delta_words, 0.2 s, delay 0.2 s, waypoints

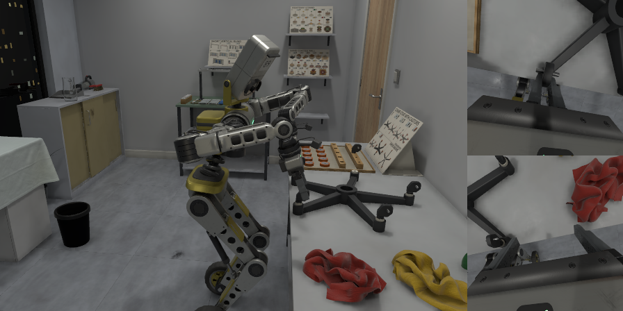R 224 451 1055, 37 93 -5, -14 0 -99, 110. L 283 519 1531, 26 96 -3, -14 1 -99, 13. Base. Camera 634, 0 31 95, 100 0 0

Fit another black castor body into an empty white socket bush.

R right 1 away 1 tipaway 0 L left 2 down 27 near 4 ccw 1 close 13 B500500500
